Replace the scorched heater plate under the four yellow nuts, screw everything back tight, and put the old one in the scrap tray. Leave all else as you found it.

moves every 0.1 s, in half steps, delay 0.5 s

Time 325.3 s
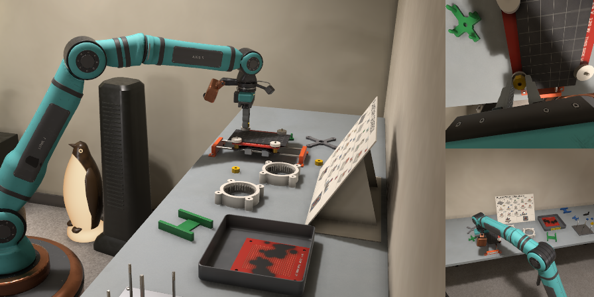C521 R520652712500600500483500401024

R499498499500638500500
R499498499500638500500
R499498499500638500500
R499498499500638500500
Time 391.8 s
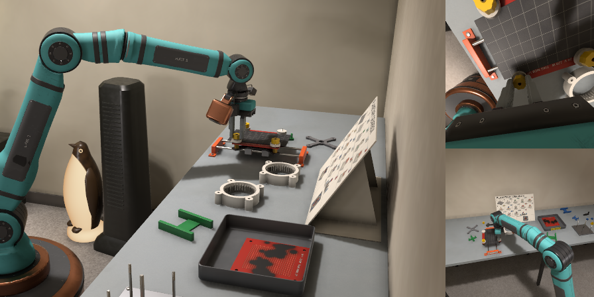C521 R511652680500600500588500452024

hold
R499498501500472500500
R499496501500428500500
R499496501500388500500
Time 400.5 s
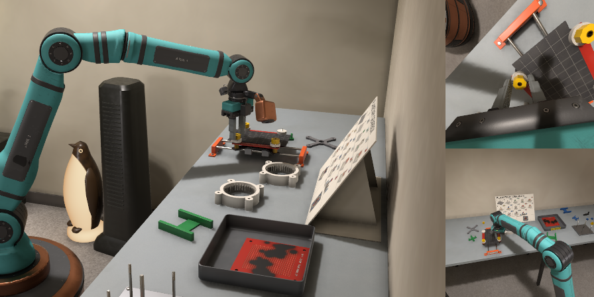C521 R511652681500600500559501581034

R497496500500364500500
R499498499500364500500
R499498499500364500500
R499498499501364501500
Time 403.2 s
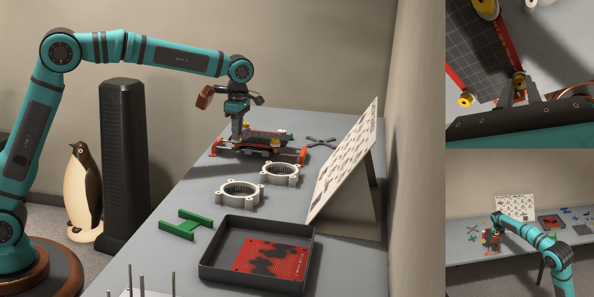C521 R511652680500600500451500413024

R497498500500640500500
R497498500500642500500
R497498500500642500500
R499498499500642500500
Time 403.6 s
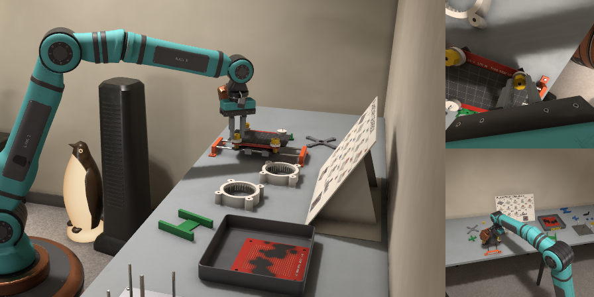C521 R511652680500600500403500477024

R499498499500640500500
R499498499500640500500
R499498499500640500500
R499498499500640500500
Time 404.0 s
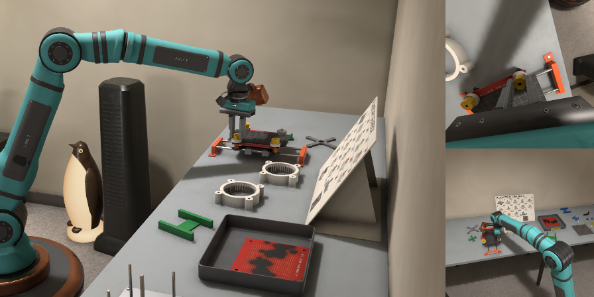C521 R511652680500600500417500557024

R499498499500640500500
R499498499500640500500
R499498499500642500500
R499498499500642500500
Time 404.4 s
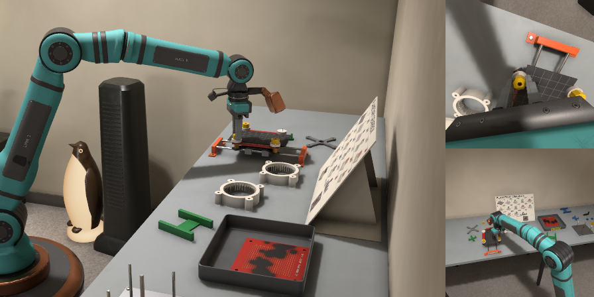C521 R511652680500600500486500599024

R499498499500640500500
R499498499500640500500
R499498499500640500500
R499498499500642500500
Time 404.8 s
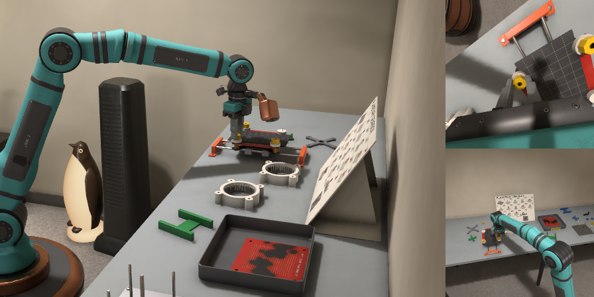C521 R511652681500600500564500577024

R499498499500640500500
R499498499500634500500
R499498499500604500500
R499498499500570500500
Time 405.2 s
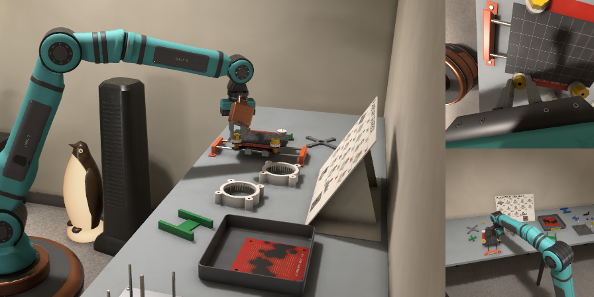C521 R511652681500600500600500505024

R499498499500534500500
R499498499500514500510
hold
hold
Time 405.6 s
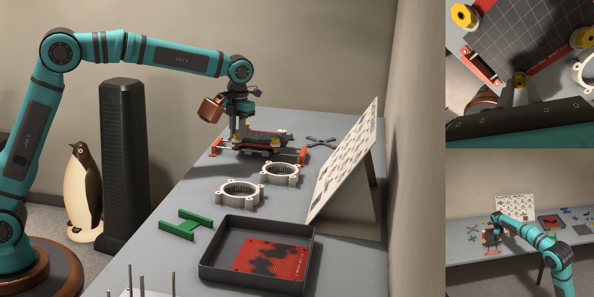C521 R511652681500600500571500430024

hold
R497496500500492500500
R497496500500454500500
R497498500500410500500
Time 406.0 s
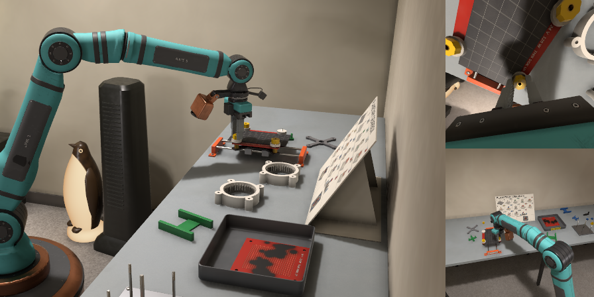C521 R511652680500600500546500411034

R497498500500376500500
R497498500500364500500
R499496499500362500500
R499496499499362499500
R500498500499362499500
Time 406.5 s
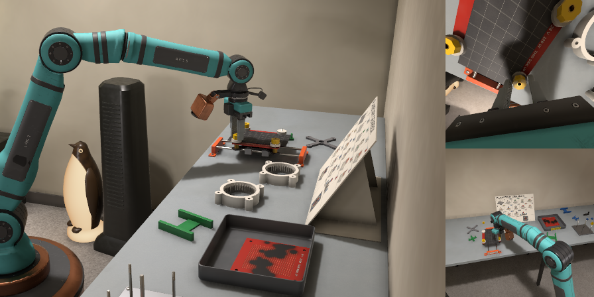C521 R511652680500600500551500414034

R499498501500362497500
R497498500501362499500
R497498500500362500500
R499496499500362500500
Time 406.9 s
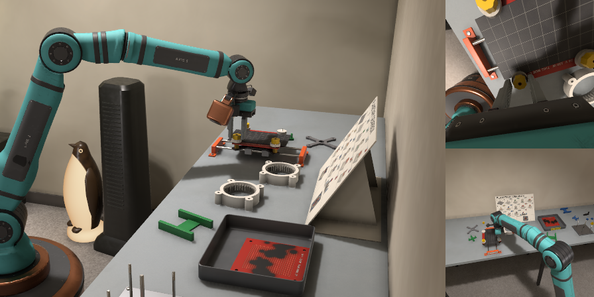C521 R511652680499600500596501472034

R497498500500362500500
R499496499501362499500
R497496500501362499500
R499496499501362499500
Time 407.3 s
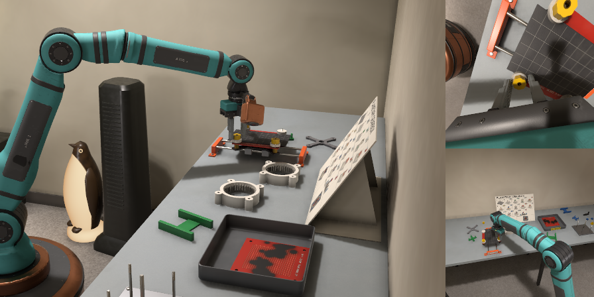C521 R511652681500600500586500551034

R499498499500362500500
R499498499500362500500
R497498500500362500500
R497498500500362500500
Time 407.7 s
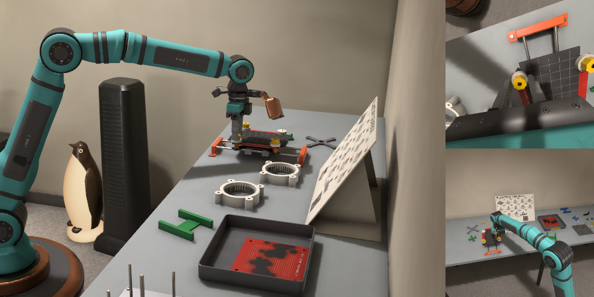C521 R511652680500600500522500598034

R497498500500364500500
R499498499500364500500
R500498500501362501500
R499496499501366501500
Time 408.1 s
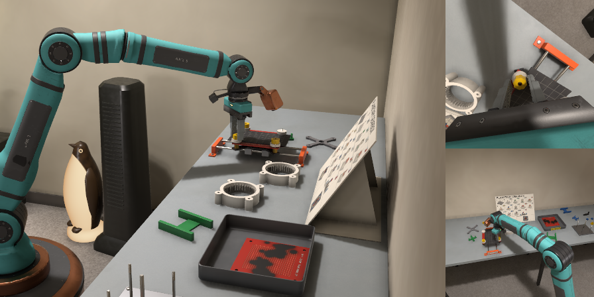C521 R511652680500600500444500583034

R500496500501402501500
R497496500500448500466
hold
R497498500
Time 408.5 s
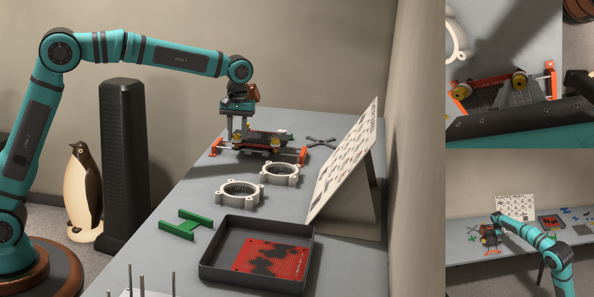C521 R511652680500600500401500516034

hold
hold
hold
R497498500500544500500
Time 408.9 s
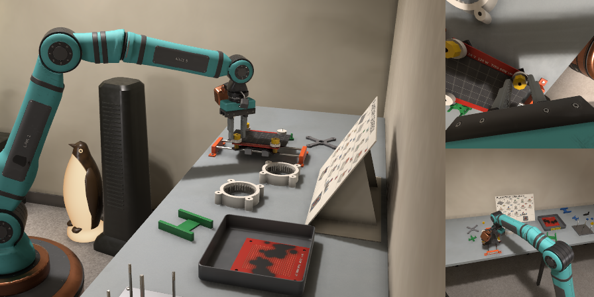C521 R511652680500600500411500455034

R497498500500590500500
R497498500500628500500
R497498500500636500500
R497498500500636500500
R497498500500636500500
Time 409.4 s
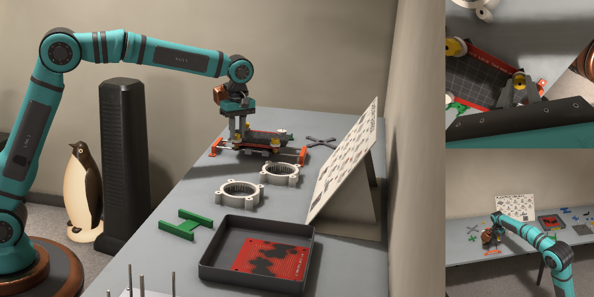C521 R511652680500600500411500454024

R497498500500636500500
R499498499500638500500
R499498499500638500500
R499498499500638500500
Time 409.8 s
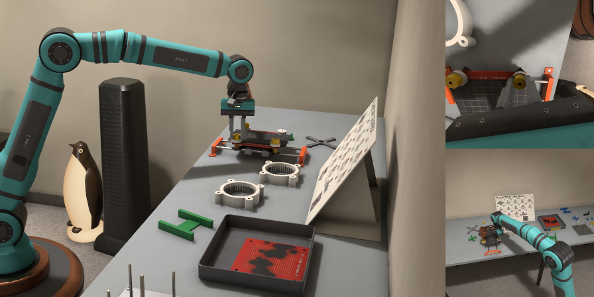C521 R511652680500600500401500513024

R499498499500636500500
R497498500500636500500
R497498500500636500500
R499498499500632500500
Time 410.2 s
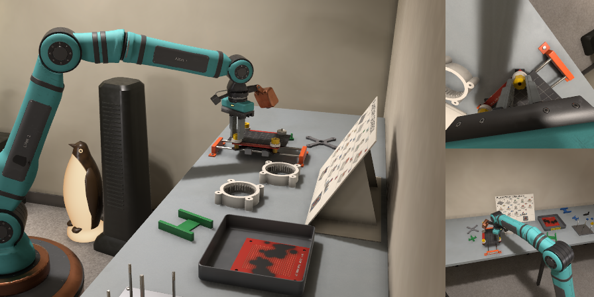C521 R511652680500600500441500580024

R499498499500604500500
R499498499500572500500
R499498499500546500500
R499498499500538500500
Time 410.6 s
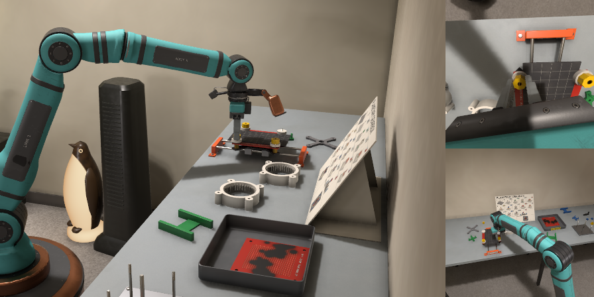C521 R511652680500600500517500598024

R499498499500536500500
R499498499500536500500
R499498499500536500500
R499498499500534500500
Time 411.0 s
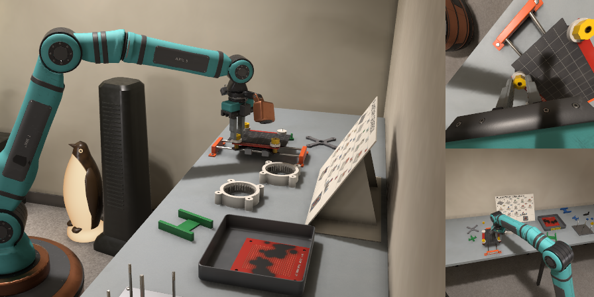C521 R511652680500600500574500568024

R499498499500530500500
R499498499500522500500
R499498499500496500500
hold
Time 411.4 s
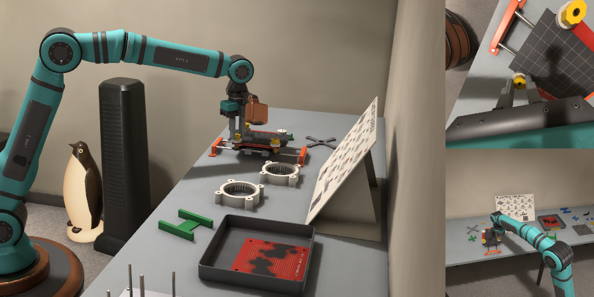C521 R511652681500600500586500550024

hold
hold
hold
R497498500500496500516
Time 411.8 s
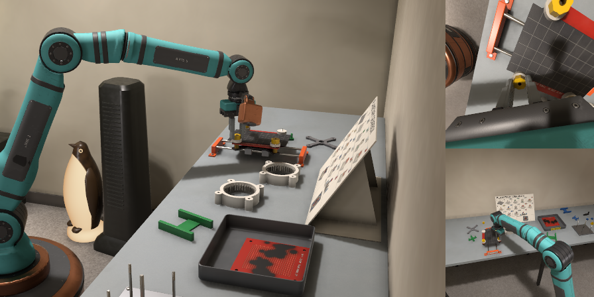C521 R511652681500600500593500536024

hold
hold
hold
R499492499
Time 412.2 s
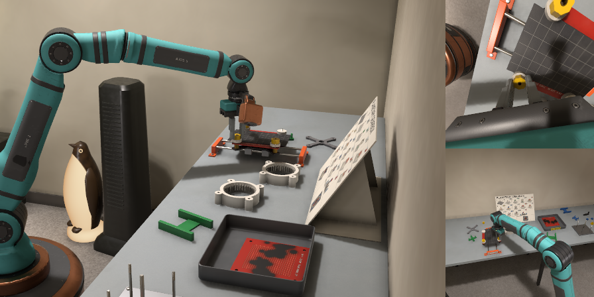C521 R511652680500600500592500538024

R499476499
R499456499
R499442501
R499442501
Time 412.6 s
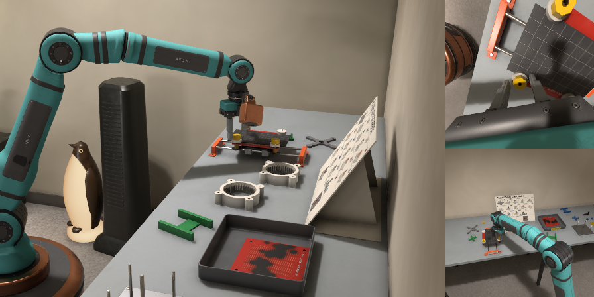C521 R511652680500600500592500539040

R499460501
hold
hold
R499498499
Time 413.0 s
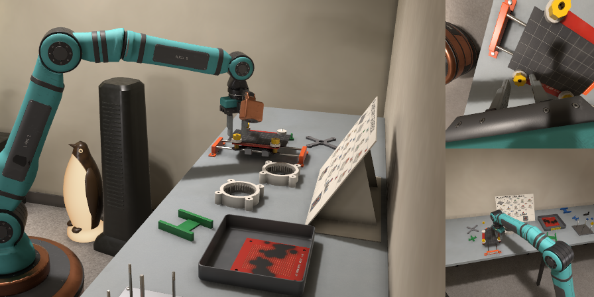C521 R511648680500600500592500540040

hold
B501500500
B509502500
B522504500
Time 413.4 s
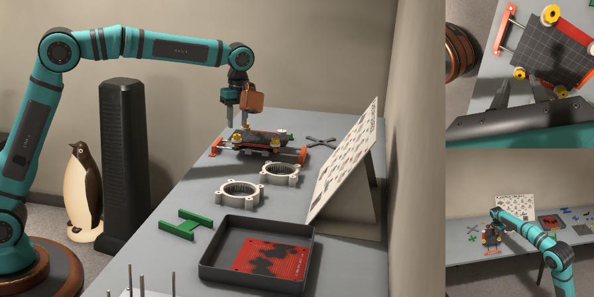C521 R511642681500600500592500540040

B537507499
B548509499
B554511499
B554511500
B549510500
B539508500
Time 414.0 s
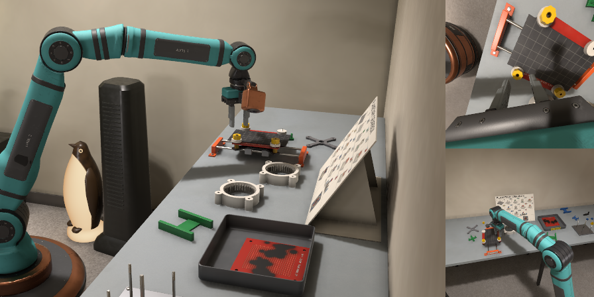C521 R514642682500600500592500540040

B525505499
hold
hold
hold
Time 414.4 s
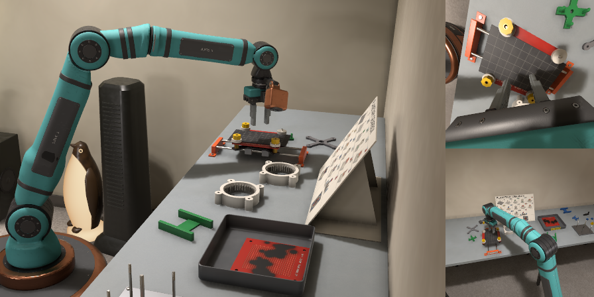C521 R533642690499600500592501540040

hold
hold
hold
hold
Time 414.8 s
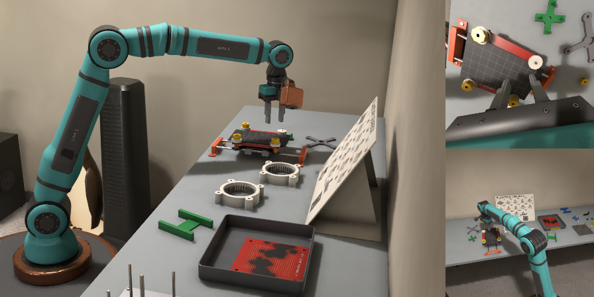C521 R544642695499600500592501539040

R515498498500476500500
R535500497500450500500
R565502494500412500500
R583504494500388500500
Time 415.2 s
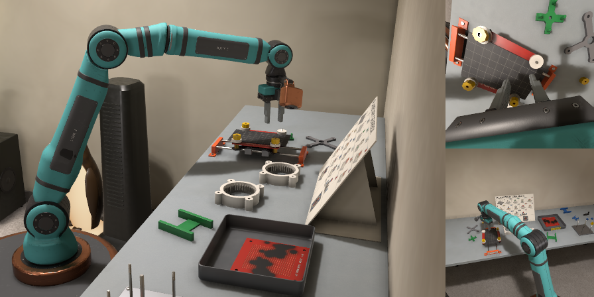C521 R543642695500600500592500539040

R596504492500370500500
R600504493501366499500
R600502493501364499500
R599502492501364499500
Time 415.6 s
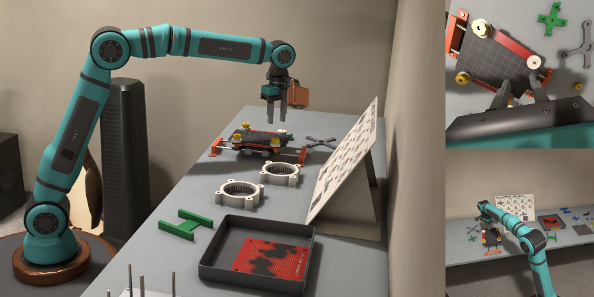C521 R547642694499600500584501554040

R599502492501364499500
R600504491501364499500
R600504493501364499500
R600504493500364500500
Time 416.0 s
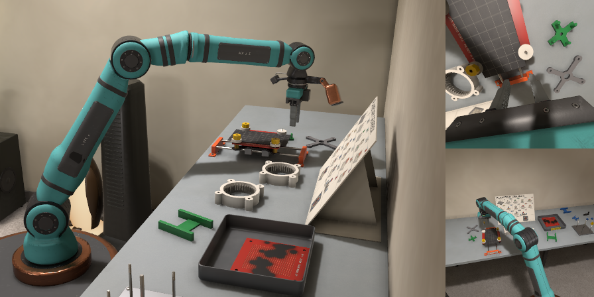C521 R563643693499600500525501597040

R597504494500364500500
R597506494500364500500
R585518493500364500500
R563542495500362500500
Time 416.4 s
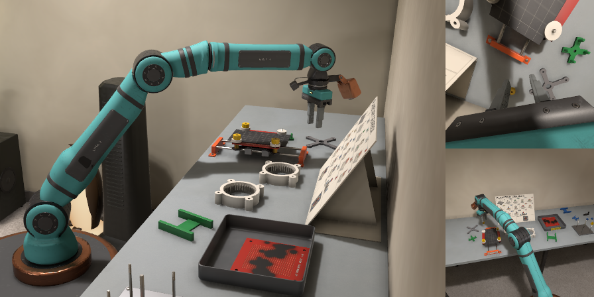C521 R580644692500600500448500585040

R537566495500374500500
R514582499500402500500
R503582500500436500500
R499572501
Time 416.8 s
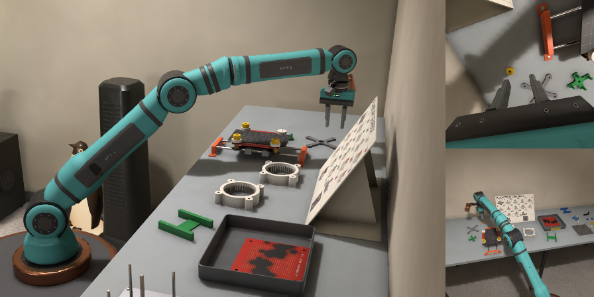C521 R597645691500600500402500521040

R497550500500488500500
R497524500
hold
hold
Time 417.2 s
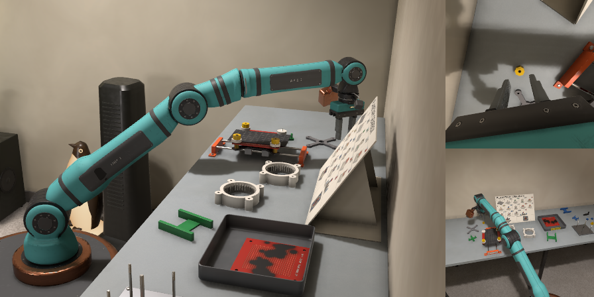C521 R604656690500600500411500454040

R497504500500504500500
R497512500500506500500
R497520500500508500500
R497524500500508500500
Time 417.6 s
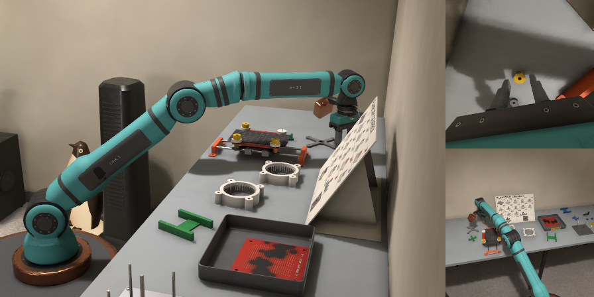C521 R604665690500600500416500446040

R499522501500506500500
R499516501
hold
hold
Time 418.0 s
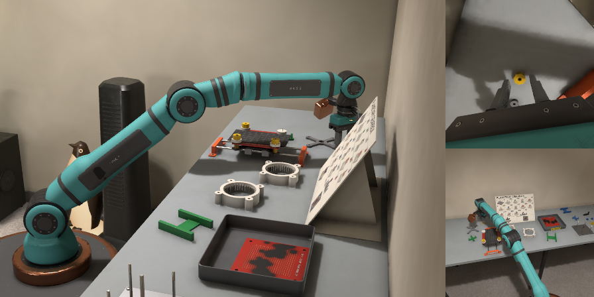C521 R604666690500600500415500448040

hold
R497496500500500500480
hold
hold
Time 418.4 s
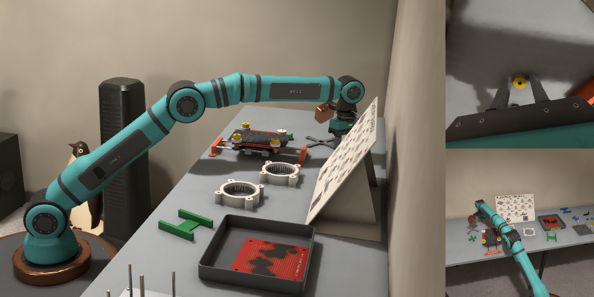C521 R604670690500600500413500450040

hold
hold
R499498499500500500494
hold
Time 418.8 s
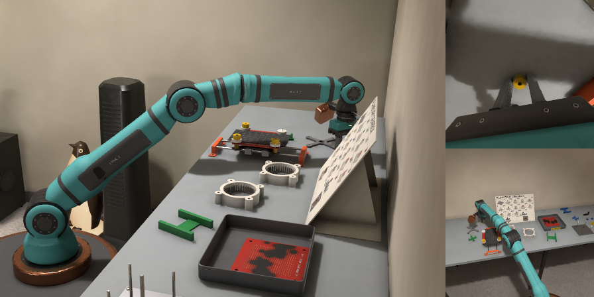C521 R604671690500600500413500450024

hold
R497480500
R497460500
R497426500500494500500
R496402502500486500500
R489388503500470500500
R474390508499456499500
R444416514499448499500
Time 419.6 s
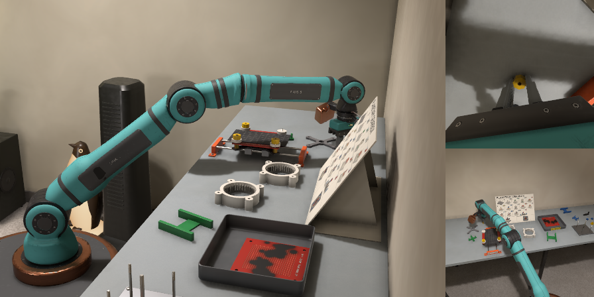C521 R604670690499600500413500450024

R413448521500446500500
R384476527500446500500
R370490531500444500500
R363496535500442500500
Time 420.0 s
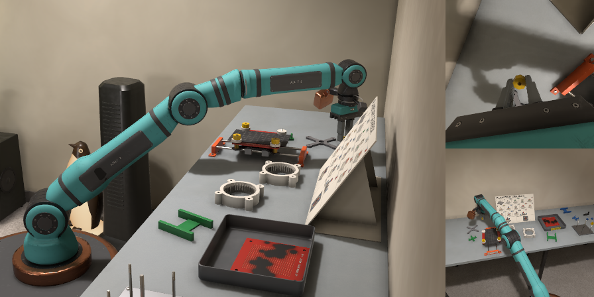C521 R604654690500600500419500442024

R360496536500442500500
R362498534501442501500
R364498534501444501500
R384504530500452503500
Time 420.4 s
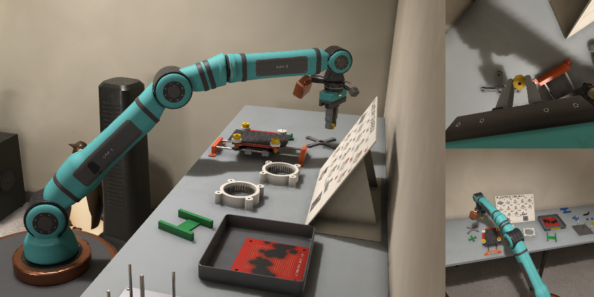C521 R590646694500600500442500419024

R410510522499464501500
R448516513499478501500
R476516505
R492512500
